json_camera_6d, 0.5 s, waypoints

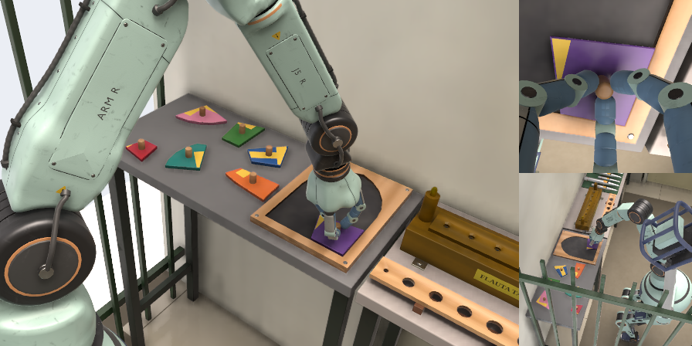R 143 95 957, 17 67 72, 67 46 -58, 12, tips 0 -15 147, 12 6 147, -12 7 147. Base. Camera 678, 6 -80 -60
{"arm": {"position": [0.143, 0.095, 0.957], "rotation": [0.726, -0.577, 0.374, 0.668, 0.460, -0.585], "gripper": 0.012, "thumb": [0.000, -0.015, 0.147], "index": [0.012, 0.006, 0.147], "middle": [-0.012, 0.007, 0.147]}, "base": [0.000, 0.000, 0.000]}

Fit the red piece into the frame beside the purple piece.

{"arm": {"position": [0.136, 0.057, 0.937], "rotation": [0.697, -0.592, 0.404, 0.700, 0.442, -0.561], "gripper": 0.039, "thumb": [0.000, -0.027, 0.146], "index": [0.023, 0.013, 0.146], "middle": [-0.024, 0.014, 0.147]}, "base": [0.000, 0.000, 0.000]}
